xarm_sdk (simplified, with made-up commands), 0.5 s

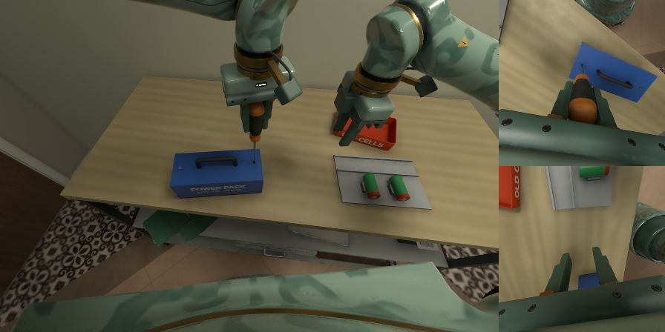R 421 -244 191, 0 0 -100, -100 1 0, 34. L 428 -44 234, 1 0 -100, -14 99 0, 28. Base. Camera 142 -6 521, 54 -5 -84, -9 -100 0
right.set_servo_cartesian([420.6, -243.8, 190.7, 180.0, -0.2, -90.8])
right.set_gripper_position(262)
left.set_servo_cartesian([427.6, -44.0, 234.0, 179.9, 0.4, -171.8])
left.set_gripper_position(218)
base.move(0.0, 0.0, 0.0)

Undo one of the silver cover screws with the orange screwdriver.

right.set_servo_cartesian([421.4, -243.9, 190.5, 179.9, -0.2, -90.8])
left.set_servo_cartesian([425.4, -41.7, 228.6, 180.3, 0.3, -106.8])
left.set_gripper_position(1)
base.move(0.1, -0.1, 0.0)
